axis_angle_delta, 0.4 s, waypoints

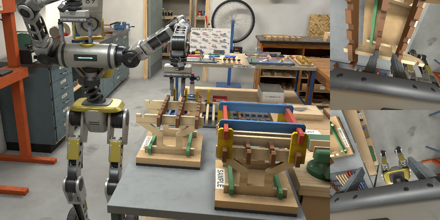R 339 43 452, 0 0 -100, 0 -100 0, 110. L 385 479 246, 0 0 -100, -3 -100 0, 33. Base. Camera 1816 579 661, -94 -10 -32, -11 99 1

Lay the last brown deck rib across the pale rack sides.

right position: 0.0 0.0 0.0
left position: -11.9 9.0 -1.1; rotation: 0.36 0.92 -0.14 0.3
base: 0.0 0.0 0.0
